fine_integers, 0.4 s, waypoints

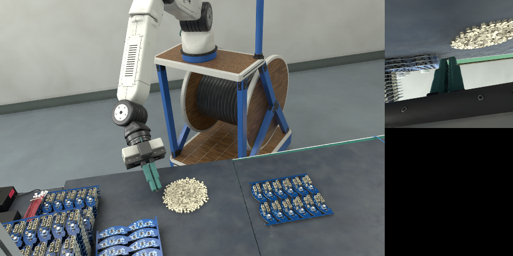R 986 372 44, 41 72 -56, -89 46 -6, 3. Camera 1346 838 601, -63 -55 -56, -60 79 -10
98598,37184,4386,-11873,18788,5597,335

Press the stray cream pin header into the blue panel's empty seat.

94106,42264,6762,-16677,19300,3914,18
